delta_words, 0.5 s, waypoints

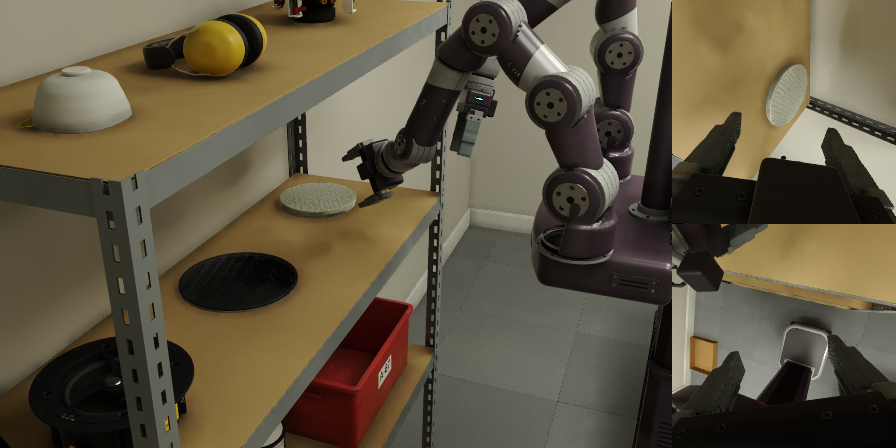R 253 537 1549, -26 94 -24, -1 25 97, 94. L 35 598 1533, -47 57 68, -32 -82 47, 94. Camera 741, -1 42 91, 100 2 0

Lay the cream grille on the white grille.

done
